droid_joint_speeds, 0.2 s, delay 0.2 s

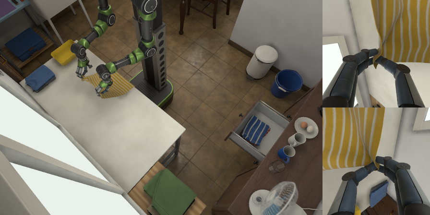R joints -15 -1 100 0 -98 1, 529 -99 427, 62 16 -77, 74 19 64, 0, tips 0 -3 141, 12 5 144, -12 6 145. L joints -12 -2 100 0 -98 -3, 530 124 427, 62 -17 -76, -74 20 -65, 0, tips 0 2 140, 12 -5 144, -12 -6 145. Torso joints 842. Base. Camera 740 1008 1827, -28 -31 -91, -69 72 -3

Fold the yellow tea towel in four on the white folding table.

[0.00, 0.00, 0.00, 0.00, 0.00, 0.00, 1.00, 0.000, 0.000, 0.000, 0.000, 0.000, 0.000, 0.000, 0.000, 0.000, 0.00, 0.00, 0.00, 0.00, 0.00, 0.00, 1.00, 0.000, 0.000, 0.000, 0.000, 0.000, 0.000, 0.000, 0.000, 0.000, 0.000, 0.000, 0.000, 0.00]
